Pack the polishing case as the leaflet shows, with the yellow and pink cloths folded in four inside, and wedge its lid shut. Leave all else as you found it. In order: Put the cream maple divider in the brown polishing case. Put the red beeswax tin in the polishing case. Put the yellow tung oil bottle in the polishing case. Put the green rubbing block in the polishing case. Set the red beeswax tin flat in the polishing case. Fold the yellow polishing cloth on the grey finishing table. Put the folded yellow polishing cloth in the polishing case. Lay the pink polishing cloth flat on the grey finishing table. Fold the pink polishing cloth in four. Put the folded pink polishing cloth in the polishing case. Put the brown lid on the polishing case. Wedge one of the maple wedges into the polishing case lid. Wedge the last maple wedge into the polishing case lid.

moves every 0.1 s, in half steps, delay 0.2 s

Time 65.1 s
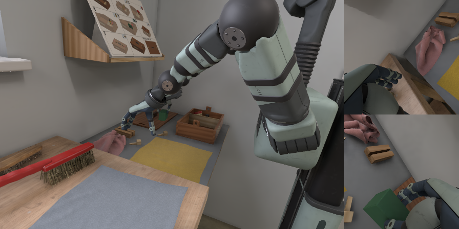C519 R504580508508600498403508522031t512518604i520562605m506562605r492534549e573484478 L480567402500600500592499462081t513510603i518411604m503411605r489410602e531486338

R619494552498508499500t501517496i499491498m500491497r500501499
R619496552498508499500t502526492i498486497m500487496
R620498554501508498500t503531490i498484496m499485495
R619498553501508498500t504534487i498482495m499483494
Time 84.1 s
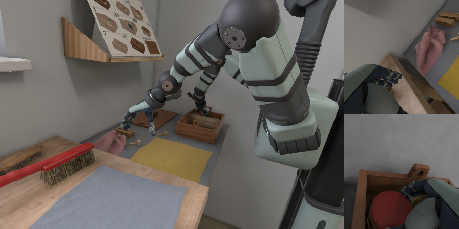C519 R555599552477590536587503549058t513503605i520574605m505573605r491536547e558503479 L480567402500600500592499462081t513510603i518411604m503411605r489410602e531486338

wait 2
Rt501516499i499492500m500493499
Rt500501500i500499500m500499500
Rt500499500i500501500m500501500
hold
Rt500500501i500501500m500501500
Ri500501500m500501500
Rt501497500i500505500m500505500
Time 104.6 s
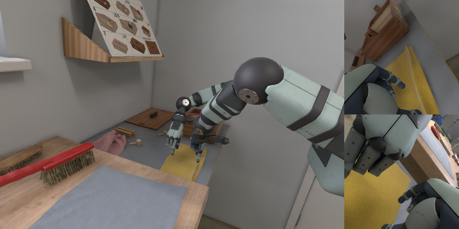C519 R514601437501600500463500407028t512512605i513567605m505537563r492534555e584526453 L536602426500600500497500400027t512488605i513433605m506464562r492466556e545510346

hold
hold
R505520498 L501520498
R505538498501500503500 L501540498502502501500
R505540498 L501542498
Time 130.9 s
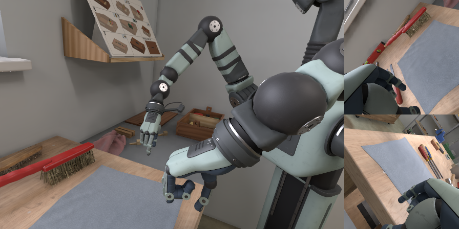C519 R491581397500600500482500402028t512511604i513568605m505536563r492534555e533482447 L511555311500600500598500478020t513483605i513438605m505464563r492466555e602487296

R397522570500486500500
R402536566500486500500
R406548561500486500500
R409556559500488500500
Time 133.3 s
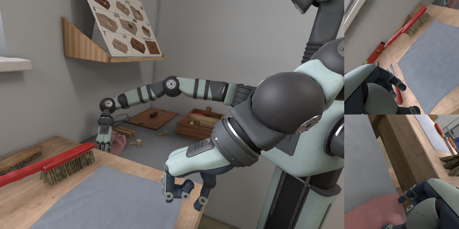C519 R444609428500600500508500400028t512511604i513568605m505537563r492534555e506539459 L510555311500600499598500478020t513483605i513438605m505464563r492466555e602487296

R504514500
hold
hold
hold
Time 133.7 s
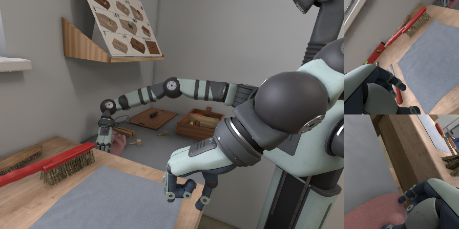C519 R444609427499600499508499400028t512511604i513566605m505537563r492534555e506540459 L511555311500600499598500478020t513483605i513438605m505464563r492466555e602487296

R504512502502500499500
Rt500501500
R504512502501500497500i499502500
Ri499503500
hold
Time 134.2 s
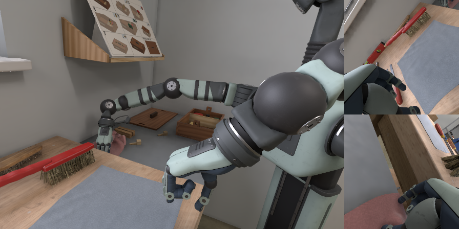C519 R444609427499600498509498400028t513510604i513566605m505537563r492534555e506541459 L511555311500600500598500478020t513483605i513438605m505464563r492466555e602487296

Ri499503501
Ri499502501
Rt500504500i500497500
Rt500505500i500495500
Ri500495500
Rt500505500i500495500
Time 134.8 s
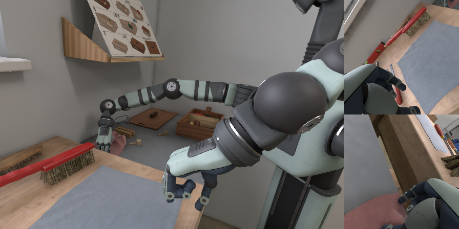C519 R444609427500600498509498400027t512512604i512566605m505537563r492534555e506541459 L511555311500600499598500478020t513483605i513438605m505464563r492466555e602487296

Rt500505500i500495500
Ri500495500
Rt500504500i500495500
Rt500504500i500494500
Rt500504500
Rt500504500
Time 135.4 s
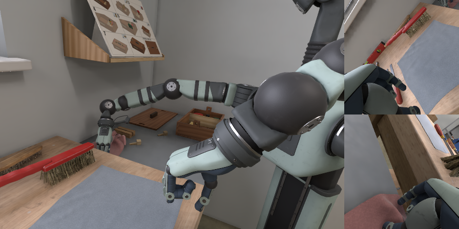C519 R444609427500600498509498400020t512517604i512562606m506536563r492534555e506541458 L511555311500600500598500478020t513483605i513438605m505464563r492466555e602487296

Rt500504500i501493500
Rt500504500
Rt500505500i501498500
Rt500505500
Rt500505500
R506514506
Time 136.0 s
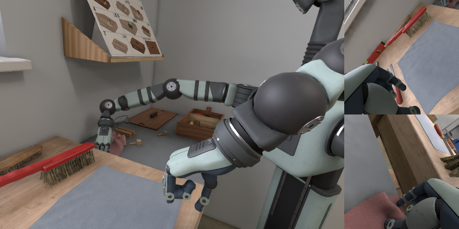C519 R444609427500600498509498400015t512521605i512561606m506536563r492534555e506541459 L511555311500600500598500478020t513483605i513438605m505464563r492466555e602487296

Rt500505500
Rt500505500
Rt500505500
Rt500506500
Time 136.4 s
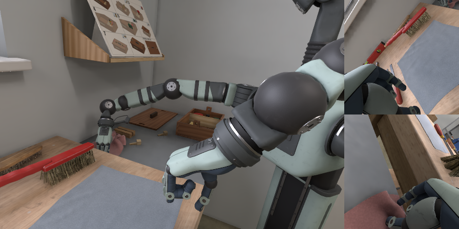C519 R444609427499600498509498400011t512525605i512562606m506537563r492534555e506541459 L511555311500600500598500478020t513483605i513438605m505464563r492466555e602487296

R506514503502500499500t500506500
Rt500506499
Rt501507499
Rt501507499
hold
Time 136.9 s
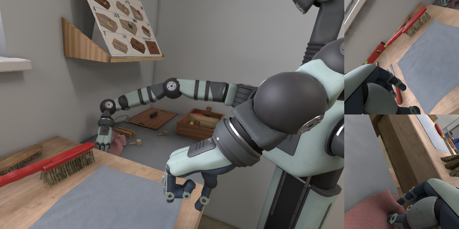C519 R444609427499600499509499400007t512529605i512561606m506537563r492534555e506540459 L511555311500600500598500478020t513483605i513438605m505464563r492466555e602487296

Rt500504500
Rt500504500
Rt500504500
Rt500504500i500498500
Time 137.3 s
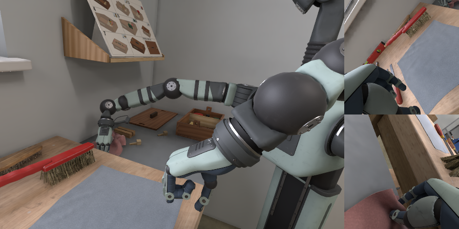C519 R444609427499600498509498400000t512536604i512560606m506537563r492534555e506541459 L511555311500600500598500478020t513483605i513438605m505464563r492466555e602487296

Rt501505498i501492499m500500499
Rt502511496i502485497m500500497r500500497
Rt502515494i502482496
R515504503i502485496m500500497
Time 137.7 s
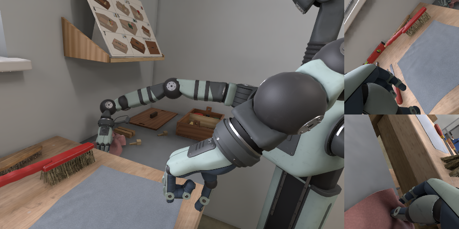C519 R444609427499600498509498400000t512540604i512559605m506537562r492534555e506541459 L511555311500600500598500478020t513483605i513438605m505464563r492466555e602487296

R535490501m500500497r500500498
R559482487r500500498
R583478471502502499500m500500497r500500498
R595478461r500500498
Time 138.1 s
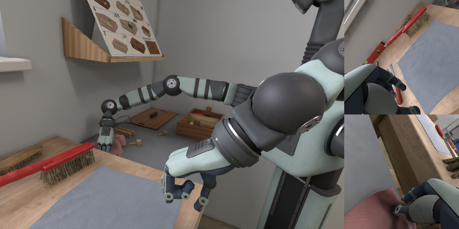C519 R448608426500600499509499400000t513543603i513555605m506537559r492534552e507529460 L510555311500600499598500478020t513483605i513438605m505464563r492466555e602487296

R596480459502502499500m500500497r500500498
R593476461502502499500r500500498
R588468461500502500500r500501498
R579450464500502500500m500500498
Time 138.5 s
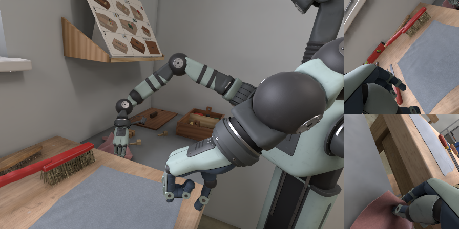C519 R468604418500600500507500400000t513543604i513555605m506537556r492534549e513508454 L511555311500600500598500478020t513483605i513438605m505464563r492466555e602487296

R568432470502502499500m500500498r500501499e547428494
R557418474501504497500m500500498r500501499e554430501
R550412478m500500498
R540412482500502500500
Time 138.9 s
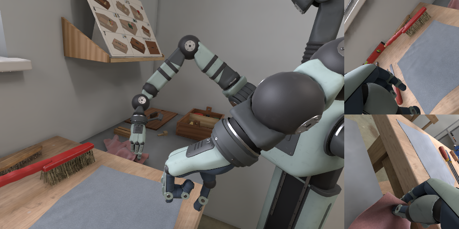C519 R483593411500600501506501400000t513543604i513555605m506538555r492535548e523492453 L511555311500600500598500478020t513483605i513438605m505464563r492466555e602487296

R535412485500502500500
R528414489499502498500
R523416492499502498500
R515420494500502500500
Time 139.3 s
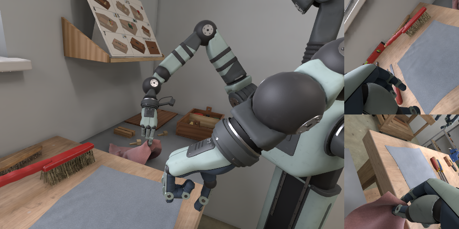C519 R491574407500600501503501400000t513543604i513555605m506538554r492536547e537480454 L511555311500600500598500478020t513483605i513438605m505464563r492466555e602487296

R509422495500504500500
R505428497
R506438499
R504458500
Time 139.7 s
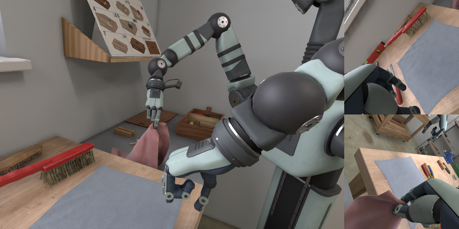C519 R494557406500600501501501400000t513543604i513555605m506538554r492536547e547474456 L511555311500600500598500478020t513483605i513438605m505464563r492466555e602487296

R503480501
hold
hold
R503500501500502500500
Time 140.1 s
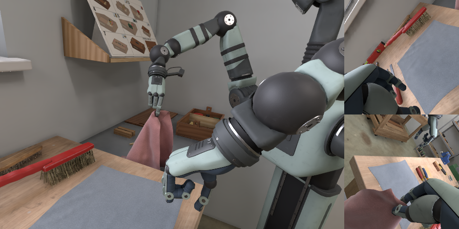C519 R494550406500600501501501400000t513543604i513555605m506538554r492536547e549473457 L511555311500600500598500478020t513483605i513438605m505464563r492466555e602487296

R503500501
R503498501
R501490502e494494501 L503490501e497492499
R501476502e494478501 L503476501e496476500
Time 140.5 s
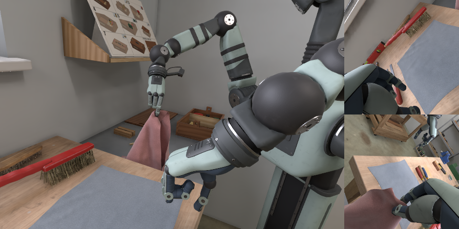C519 R494550406500600501500501400000t513543604i513555605m506538554r492536547e549473457 L511555311500600499598500478020t513483605i513438605m505464563r492466555e602487296

R503460501e496464500 L501460502e496462500
R503450501e498458501 L503448501e497456502
R503444501e498458501 L503444501e499454503
R503450501e497458499 L503450501e498456501
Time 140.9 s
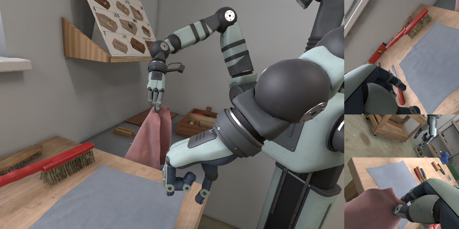C519 R494545406500600501500501400000t513543604i513555605m506538554r492536547e549469458 L510550311500600500598500478020t513483605i513438605m505464563r492466555e602482296

R503456501e495458499 L503454501e496458500
R503456501e495458499 L502456499e496458500
R503456501e495460499 L500456500e496458500
R503458501e495460499 L503460501e496460500
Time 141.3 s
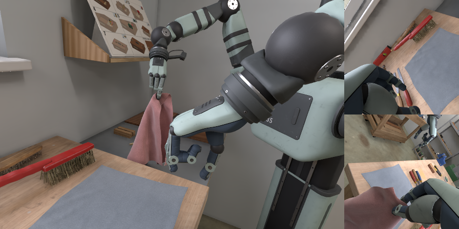C519 R494534406500600501500501400000t513543604i513555605m506538554r492536547e550457458 L511538311500600499598500478020t513483605i513438605m505464563r492466555e603470296

R503458501e495460499 L504458502e496460500
R503464501e492460498 L503462501e495460499
R501476502e488466495 L503474501e494468497
R501490502
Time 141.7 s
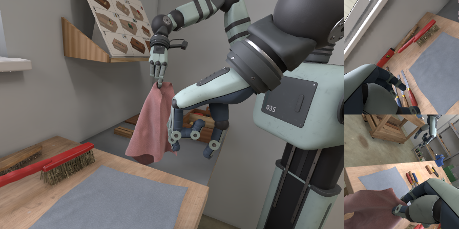C519 R494526406500600501500501400000t513543604i513555605m506538554r492536547e550450458 L511531311500600499598500478020t513483605i513438605m505464563r492466555e603463296

hold
hold
hold
hold
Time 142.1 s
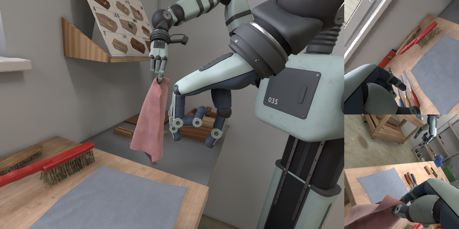C519 R494523406500600501500501400000t513543604i513555605m506538554r492536547e549446457 L511528311500600500598500478020t513483605i513438605m505464563r492466555e602459295

B500500499
B498501493
B496504482
B494506470
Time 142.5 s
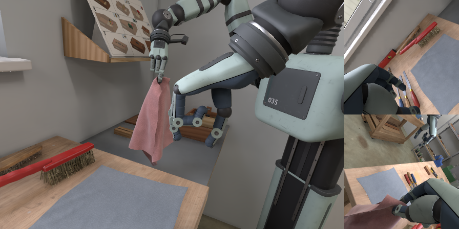C519 R494523406500600501500501400000t513543604i513555605m506538554r492536547e549446458 L511528311500600499598500478020t513483605i513438605m505464563r492466555e602459295

B492508459
B490510449
B488512440
B487514433
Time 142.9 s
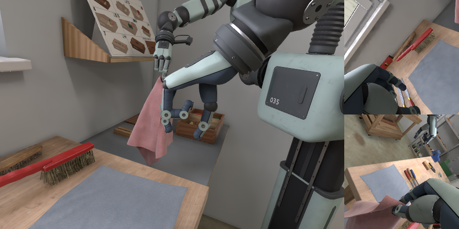C519 R498523415500600501492501400000t513543604i513555605m506538554r492536547e557446462 L507528319500600500595500470020t513483605i513438605m505464563r492466555e597459296

B486515427
B485516423
B484516421
B484517419
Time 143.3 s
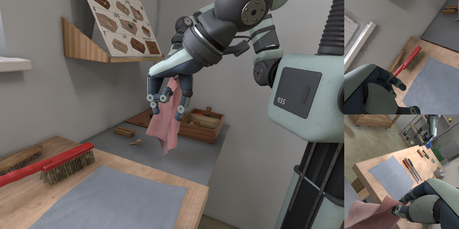C519 R510523434500600501473501404000t513543604i513555605m506538554r492536547e577446468 L500528338500600500588500452020t513483605i513438605m505464563r492466555e584459298

L503498500 B485516422
B486516424
B486515429
B487513435
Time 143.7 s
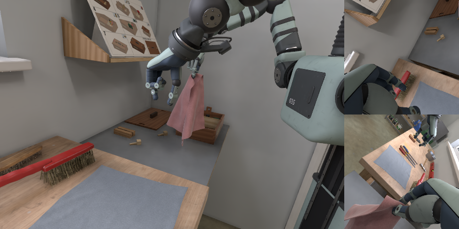C519 R532523455500600500449501414000t512542604i513555605m506538554r492536547e609446471 L497527365500600500572500431020t513483605i513438605m505464563r492466555e566459306

B489511443
B491510452
B492508463
B494505474
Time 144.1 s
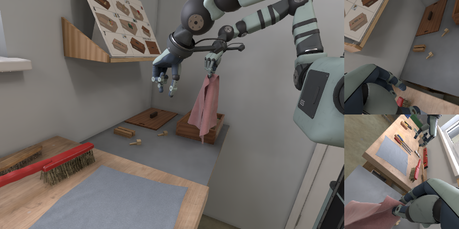C519 R550523466501600500434501425000t512542604i513555605m506538554r492536547e627446468 L500528384500600500558500419020t513483605i513438605m505464563r492466555e557459313

B497503485
hold
hold
hold
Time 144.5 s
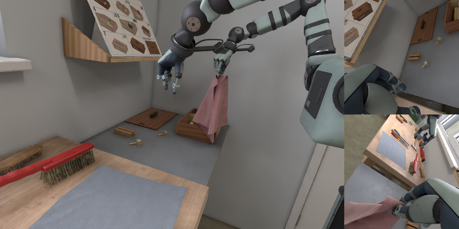C519 R558523469501600500429501430000t512542604i513555605m506538554r492536547e633446466 L501528391499600500553500415020t513483605i513438605m505464563r492466555e554459315

hold
hold
E501500
E516501
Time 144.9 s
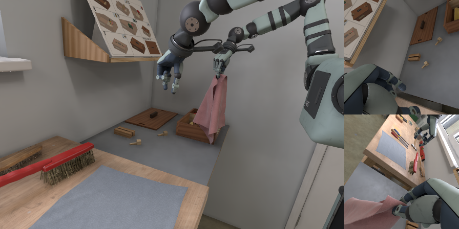C519 R557523469501600500429501430000t512542604i513555605m506538554r492536547e633446466 L501528391500600500553500415020t513483605i513438605m505464563r492466555e554459315

E545502
E578503
E604504
E612504
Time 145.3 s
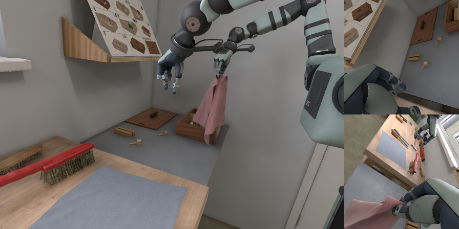C519 R557523469501600500429501430000t512542604i513555605m506538554r492536547e633446466 L501528391500600500553500415020t513483605i513438605m505464563r492466555e554459315

E601504
E572502
hold
hold
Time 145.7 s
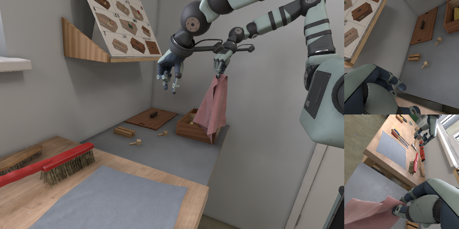C519 R557523469501600500429501430000t512542604i513555605m506538554r492536547e633446466 L501528391500600500553500415020t513483605i513438605m505464563r492466555e554459315

hold
hold
hold
hold
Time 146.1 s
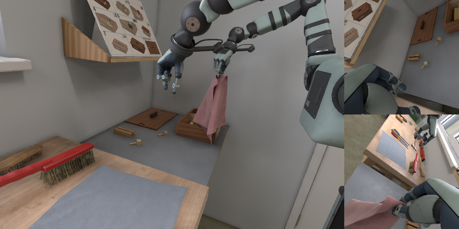C519 R557523469501600500429501430000t512542604i513555605m506538554r492536547e633446466 L501528391500600500553500415020t513483605i513438605m505464563r492466555e554459315

hold
hold
hold
hold
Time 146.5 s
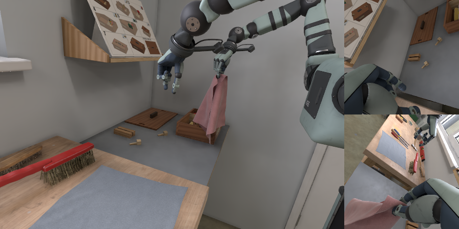C519 R557523469501600500429501430000t512542604i513555605m506538554r492536547e633446466 L501528391500600500553500415020t513483605i513438605m505464563r492466555e554459315

hold
hold
hold
hold
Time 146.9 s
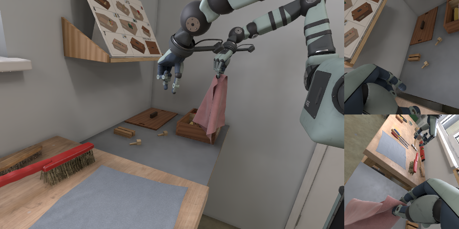C519 R557523469501600500429501430000t512542604i513555605m506538554r492536547e633446466 L501528391500600500553500415020t513483605i513438605m505464563r492466555e554459315

hold
hold
R488498492 L502498503508494494500
R476498486500502500500 L505502509518488488500
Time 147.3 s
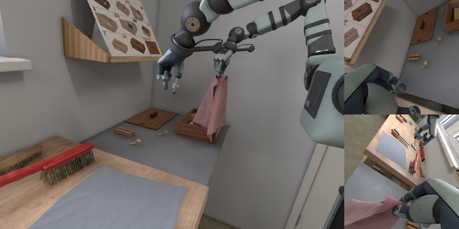C519 R557523469501600500429501430000t512542604i513555605m506538554r492536547e633446466 L501528391500600500553500415020t513483605i513438605m505464563r492466555e554459315

R469498484500504500500 L504528515528480480500
R465498482 L505556519537472473500
R458498477500504500500 L505568522542470472500
R452498475501506502500 L506568523543470471500
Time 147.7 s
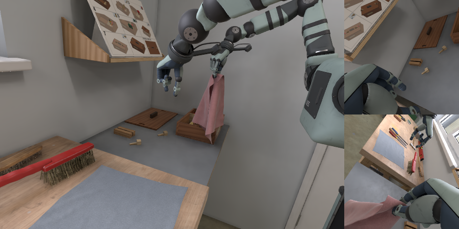C519 R551523466501600500428501431000t512542604i513555605m506538554r492536547e628446466 L502534395512597519565507424020t513483605i513438605m505464563r492466555e549466310

R446496471500506503500 L507570522543470471500
R441496468500506503500 L507570522542470472500
R435496467 L509572524542470472500
R435496467500506500500 L510572525543470471500
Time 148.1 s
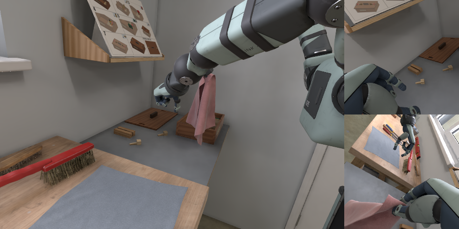C519 R539522460500600500425500434000t512542604i513555605m506538554r492536547e620448464 L504548401524582551582512444020t513483605i513438605m505464563r492466555e542482304

R438498470500506500500 L510572525543470471500
R441498471500506503500 L512572524540470470500
R453496476 L509564521537472473500
R467496481500504500500 L509552518532476479500
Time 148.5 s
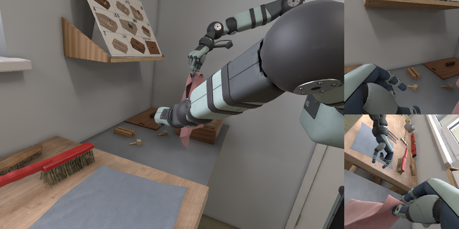C519 R525522454500600500422500437000t512542604i513555605m506538554r492536547e609452461 L505564407524557578594505467020t513483605i513438605m505464563r492466555e535500305

R473498486 L507530512520486489500
R474498487500502503500
R481498489500502503500
R488498492
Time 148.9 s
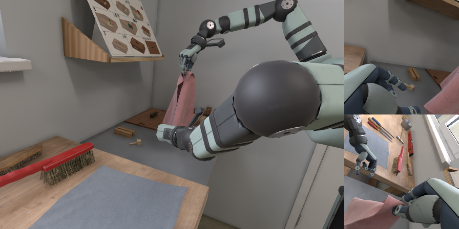C519 R517521450500600500421500439000t512542604i513555605m506538554r492536547e604454460 L506570410520542589598500478020t513483605i513438605m505464563r492466555e533511308

hold
hold
hold
hold
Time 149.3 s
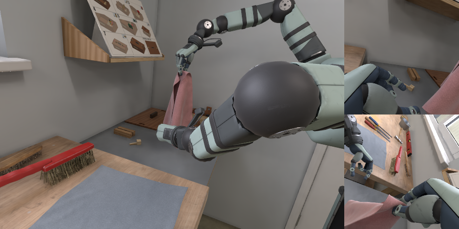C519 R515521449500600500421500439000t512542604i513555605m506538554r492536547e602455459 L506570410520542589598500478020t513483605i513438605m505464563r492466555e533511308

hold
R505498503
R507498505 L501498502
hold
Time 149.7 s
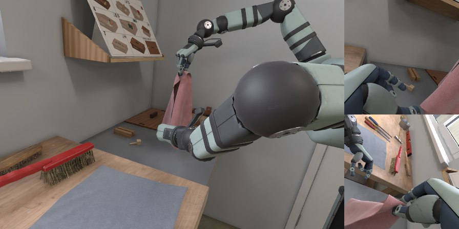C519 R515521449500600500421500439000t512542604i513554605m506538554r492536547e602455459 L506570410520542588598500478020t513483605i513438605m505464563r492466555e533511308

R504500502
L503500500
hold
hold
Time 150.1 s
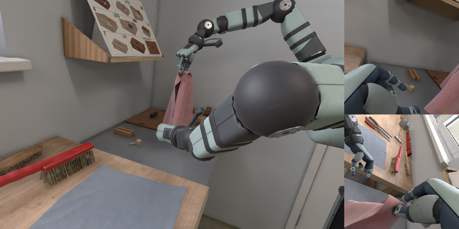C519 R516521450500600500421500439000t512542604i513554605m506538554r492536547e603455460 L506570410520542588598500478020t513483605i513438605m505464563r492466555e533511308

hold
hold
hold
hold
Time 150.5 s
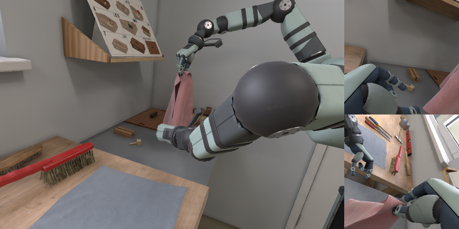C519 R516521450500600500421500439000t512542604i513554605m506538554r492536547e603455460 L506571410520542588598500478020t513483605i513438605m505464563r492466555e533511308

hold
hold
hold
hold
